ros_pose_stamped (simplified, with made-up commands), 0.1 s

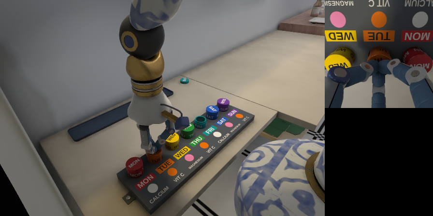R 405 140 62, 0 0 -100, 51 86 0, 0, tips 0 -8 146, 6 3 146, -6 3 146. Base. Camera 132 347 395, 62 -55 -56, -69 -72 -5
pose: {position: {x: 0.4045, y: 0.1396, z: 0.0617}, orientation: {x: 0.263, y: 0.965, z: -0.002, w: 0.002}}
gripper: {position: 0.0000}
thumb: {thumb_x: 0.0000, thumb_y: -0.0077, thumb_z: 0.1462}
index: {index_x: 0.0060, index_y: 0.0029, index_z: 0.1457}
middle: {middle_x: -0.0058, middle_y: 0.0029, middle_z: 0.1457}
base: {forward: 0.0000, left: 0.0000, turn_left: 0.000}

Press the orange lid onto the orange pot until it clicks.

pose: {position: {x: 0.4049, y: 0.1410, z: 0.0650}, orientation: {x: 0.263, y: 0.965, z: 0.001, w: 0.002}}
thumb: {thumb_x: 0.0000, thumb_y: -0.0137, thumb_z: 0.1452}
index: {index_x: 0.0100, index_y: 0.0059, index_z: 0.1442}
middle: {middle_x: -0.0098, middle_y: 0.0059, middle_z: 0.1442}
base: {forward: 0.0001, left: 0.0001, turn_left: 0.000}
